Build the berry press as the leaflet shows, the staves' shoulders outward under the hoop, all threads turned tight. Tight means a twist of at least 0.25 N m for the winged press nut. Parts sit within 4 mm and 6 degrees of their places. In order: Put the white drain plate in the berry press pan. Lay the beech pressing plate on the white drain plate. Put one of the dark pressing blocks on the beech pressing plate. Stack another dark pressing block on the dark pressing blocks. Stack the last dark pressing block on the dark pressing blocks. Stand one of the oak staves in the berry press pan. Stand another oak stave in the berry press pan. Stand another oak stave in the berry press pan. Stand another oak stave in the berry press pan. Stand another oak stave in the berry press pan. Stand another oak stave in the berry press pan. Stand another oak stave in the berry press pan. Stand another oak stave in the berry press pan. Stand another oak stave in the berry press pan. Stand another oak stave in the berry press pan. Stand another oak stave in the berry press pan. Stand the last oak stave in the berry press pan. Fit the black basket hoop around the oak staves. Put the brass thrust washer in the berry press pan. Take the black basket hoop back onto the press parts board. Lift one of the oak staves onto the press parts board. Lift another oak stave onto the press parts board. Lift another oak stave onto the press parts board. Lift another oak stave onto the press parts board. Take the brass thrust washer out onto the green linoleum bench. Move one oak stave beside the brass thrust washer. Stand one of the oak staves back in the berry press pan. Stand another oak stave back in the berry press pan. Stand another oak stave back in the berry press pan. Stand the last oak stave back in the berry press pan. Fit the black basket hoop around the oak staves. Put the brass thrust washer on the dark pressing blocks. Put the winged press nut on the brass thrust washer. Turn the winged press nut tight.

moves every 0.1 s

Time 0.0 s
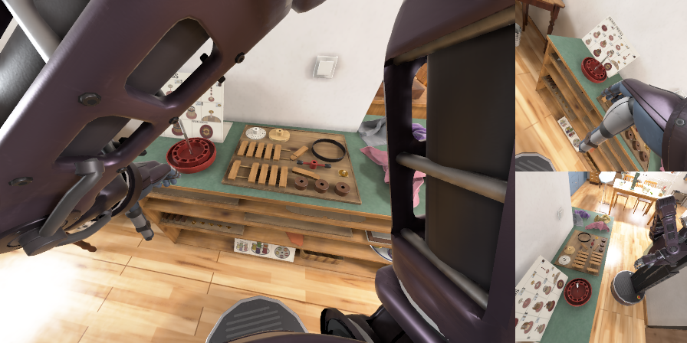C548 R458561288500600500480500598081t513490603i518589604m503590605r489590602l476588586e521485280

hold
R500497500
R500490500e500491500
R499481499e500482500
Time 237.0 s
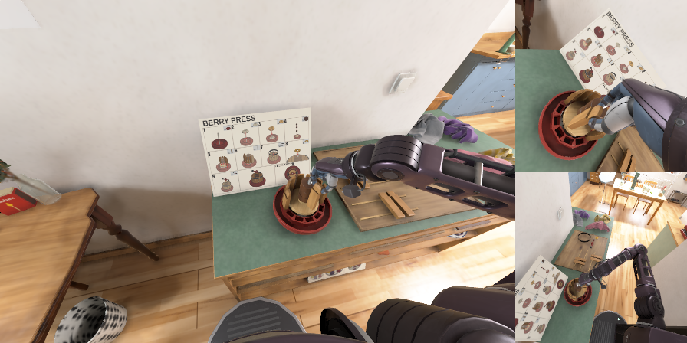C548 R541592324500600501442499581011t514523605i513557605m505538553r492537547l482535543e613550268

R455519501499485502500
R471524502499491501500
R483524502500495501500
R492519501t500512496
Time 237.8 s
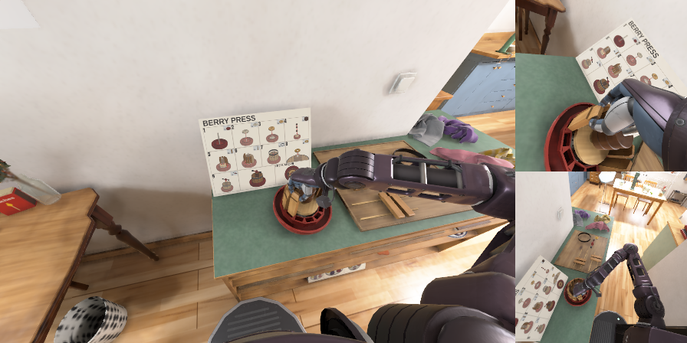C548 R530603324499600500433499574012t513522605i513557606m505538553r492536547l482535543e608550281

Rr500499502
Rm500499502l501499502
R499500500
R499501501
R498503502
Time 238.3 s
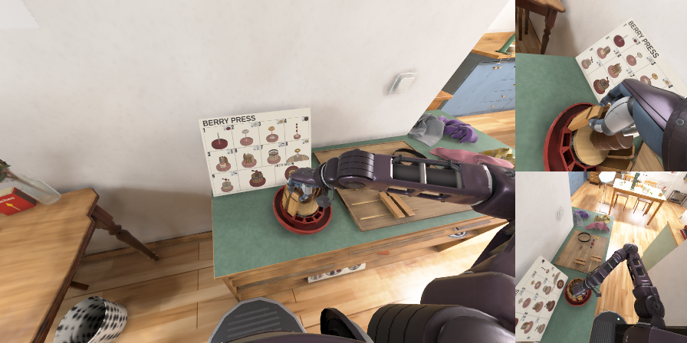C548 R530604325499600500433499574012t513522605i513557606m505537556r492535549l482534545e607550281

R498503502
R498503502
R499504501
R499505500
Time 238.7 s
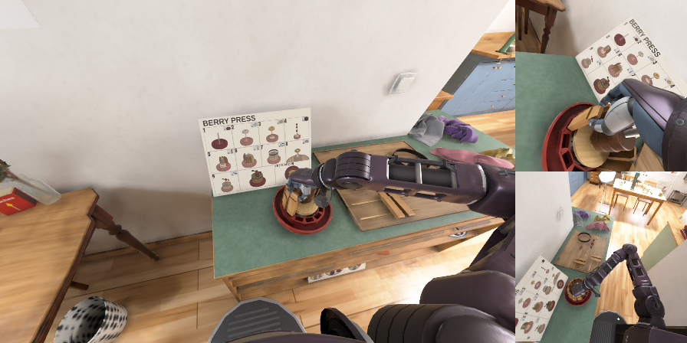C548 R530605325499600500432499574012t513522605i513557606m505537556r492535549l482534545e607551282

R499505499
R499504499
R499504499501500501500
R500505499
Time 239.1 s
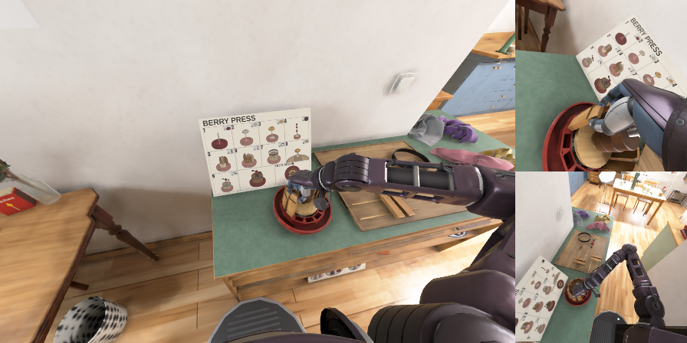C548 R530607325498600501432498574012t513522605i513557606m505537556r492535549l482534545e607551282

R500505498e502499499
R500505499
R499504499501500501500
R499503499
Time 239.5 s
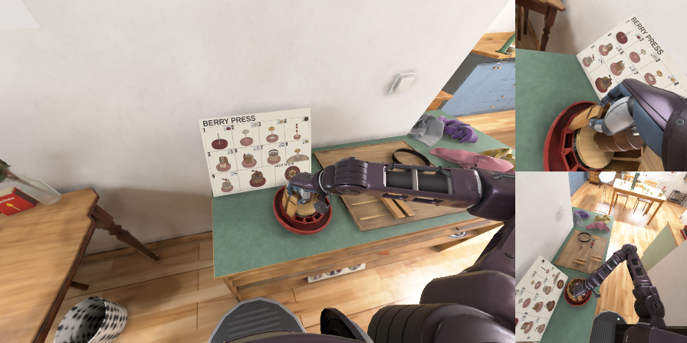C548 R530609325497600501433497574012t513522605i513557606m505537556r492535549l482534545e607552281

hold
R499500499
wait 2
Rt501503499i500497499
Rt500499500i500499500
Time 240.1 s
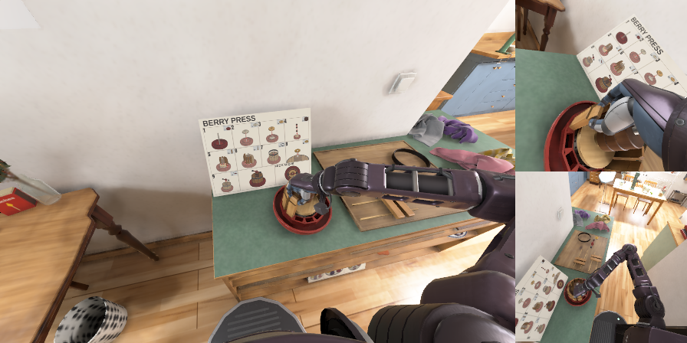C548 R530609325497600501433497574012t513522604i513557606m505537556r492535549l482534545e607552281

Rt500498500i500502500
R499500500t499496500i500504500
Rt500497500
hold
Ri500502500
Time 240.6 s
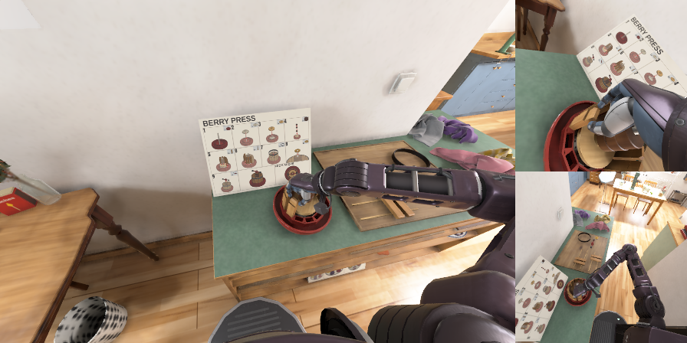C548 R530609325497600501433497574018t513518605i513560605m505537556r492535549l482534545e607552281

Ri500503500
R499497500
R499492500
R499484500500498500500t500497500i500506500m500500503r500499502l500500501
R499477500500494499500i500504500m500500505r500498503
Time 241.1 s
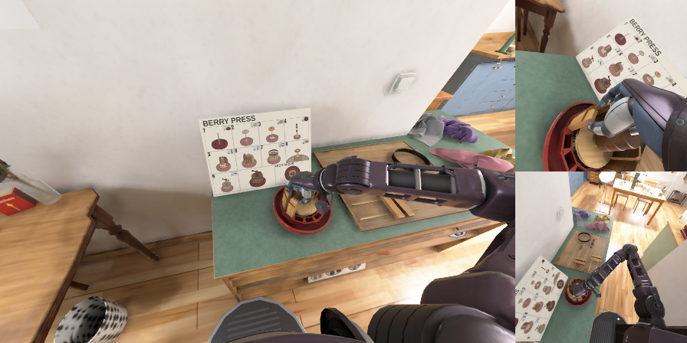C548 R530607325497600501432497573020t513517605i513563605m505537556r492535550l482534545e608551281

R499470500500488499500i500501500m500500505r500498503l500500501
R499465500500480500500r500499503l500500501
R499465500500475500500i500498500m500500502l500500501
R499469500500472500500l500500501
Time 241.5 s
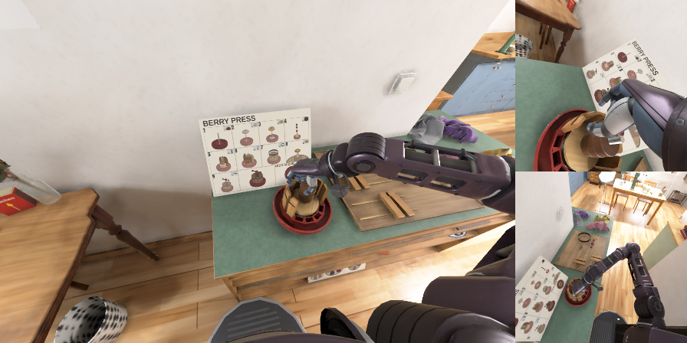C548 R530594325497600501417497556023t513515605i513564605m505536561r492533554l482534547e608548279

R498477500500475500500r500500501l500500501
R498484500500480501500r500500501l500500501
R499490499499488500500r500501502l500499503
Rr500501501
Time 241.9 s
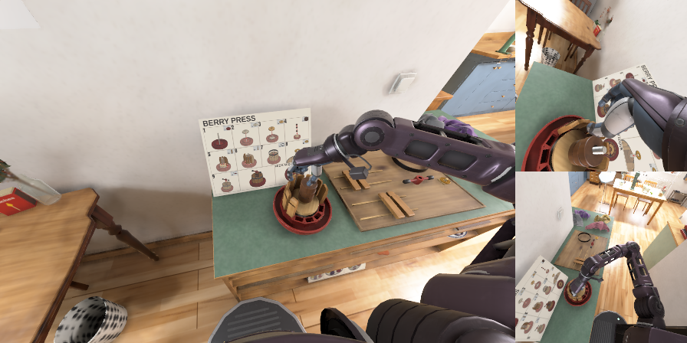C548 R530587325496600500405497531022t513515605i513564605m505536562r492533555l482533548e607546281

R499498499500499500500l500500501
Rl501500500
hold
hold
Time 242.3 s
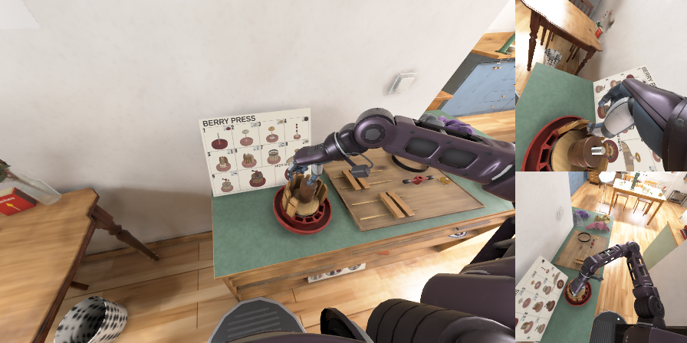C548 R530587325496600500405497531022t513515605i513564605m505536562r492534555l482533550e607546281

B500496500
B500488500
B501479501
B501471501
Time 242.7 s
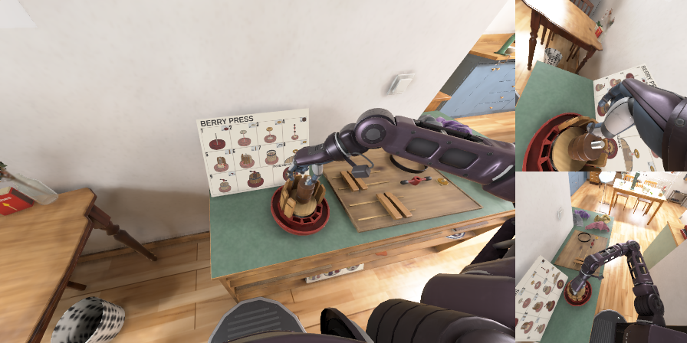C548 R530587325497600500405497531022t513515605i513564605m505536562r492534555l483533550e608546281

B501463501
B501456501
B502450502
B502445502
